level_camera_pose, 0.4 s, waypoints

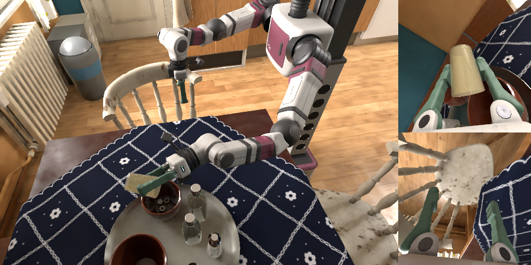R -93 624 803, 0 100 0, 17 0 -99, 100. L -168 553 330, -85 6 -53, -38 62 68, 48. Camera 689, -3 74 68, 100 4 0
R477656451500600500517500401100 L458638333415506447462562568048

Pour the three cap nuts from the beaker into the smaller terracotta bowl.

L456639334415514448479580556045
